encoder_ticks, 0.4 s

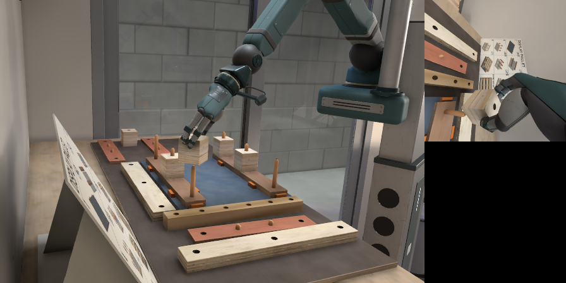R joints -76 45 95 -5 -41, 237 642 197, 45 15 -88, -30 95 1, 50, tips 15 13 124, 24 78 125, 6 78 125. Torso joints 732. Base. Camera -357 1334 414, 60 -77 -24, -78 -62 5
1188,2555,3126,1992,1579,50,15,13,124,24,78,125,6,78,125,732,0,0,2048

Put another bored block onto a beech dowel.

1203,2549,3157,1972,1576,35,16,28,122,23,69,124,6,70,123,732,0,0,2048
